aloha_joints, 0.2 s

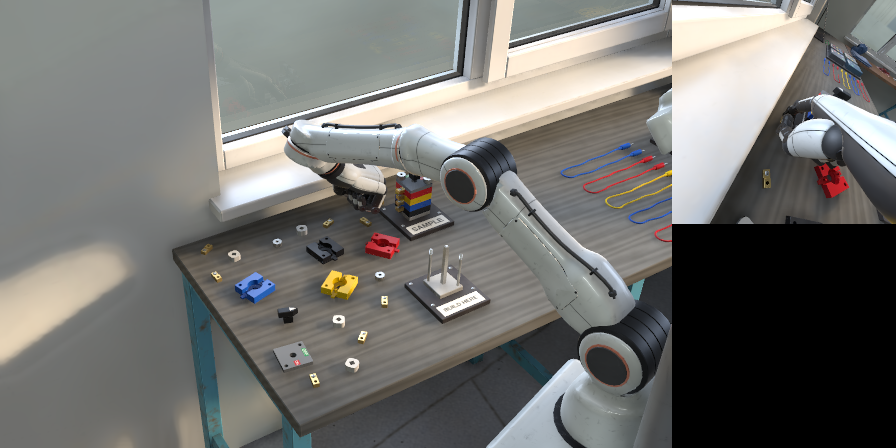R joints 2 53 57 -66 92 92, 780 -172 18, 13 -5 -99, -30 -95 1, 0, tips 47 111 134, 41 156 172, 8 57 91, -14 54 84, -31 53 77. Torso joints 348. Base. Camera -245 1021 1128, 54 -60 -59, -74 -67 0
[0.038, 0.926, 0.999, -1.160, 1.603, 1.610, 0.00, 0.047, 0.111, 0.134, 0.041, 0.156, 0.172, 0.008, 0.057, 0.091, -0.014, 0.054, 0.084, -0.031, 0.053, 0.077, 0.348, 0.000, 0.000, 0.000]

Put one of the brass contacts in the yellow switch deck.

[0.030, 0.931, 0.991, -1.154, 1.605, 1.615, 0.00, 0.048, 0.111, 0.134, 0.041, 0.155, 0.173, 0.007, 0.057, 0.091, -0.014, 0.053, 0.083, -0.031, 0.053, 0.078, 0.348, 0.000, 0.000, 0.000]
